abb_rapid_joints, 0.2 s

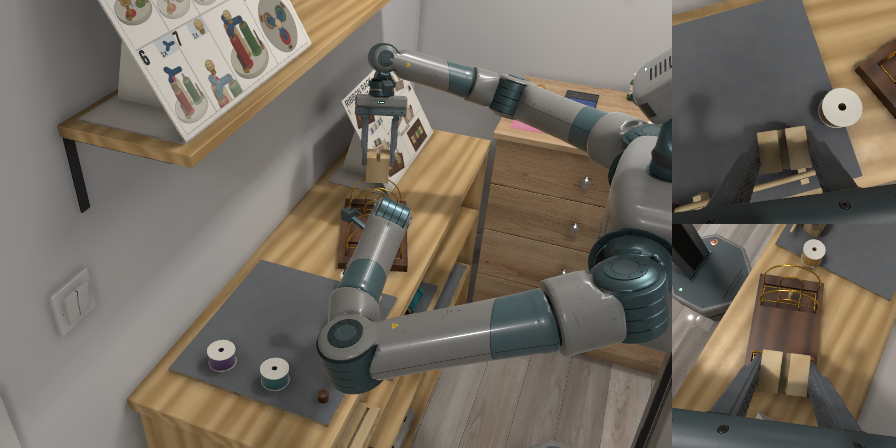R joints 80 43 -62 70 -84 104 -81, 690 -328 1000, -11 32 -94, 94 33 1, 58. L joints 73 28 -80 115 -123 93 76, 601 69 882, 34 -4 -94, -12 -99 0, 58. Torso joints 685. Base. Camera 159 1148 1894, 33 -75 -57, -91 -40 0
T_ROB_R: MoveAbsJ [79.8,42.9,-62.0,70.4,-84.4,103.9,-80.5], vmax, fine, tool0;
T_ROB_R: g_MoveTo 57.7;
T_ROB_L: MoveAbsJ [72.7,27.9,-80.1,115.1,-122.9,93.1,76.2], vmax, fine, tool0;
T_ROB_L: g_MoveTo 57.7;
Set_torso [685.4];
Set_base [0.0,0.0,0.0];

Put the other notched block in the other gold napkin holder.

T_ROB_R: g_MoveTo 47.4;
T_ROB_L: MoveAbsJ [72.8,27.8,-80.0,114.8,-122.6,93.2,76.0], vmax, fine, tool0;
T_ROB_L: g_MoveTo 47.7;
Set_base [0.1,-0.1,0.0];
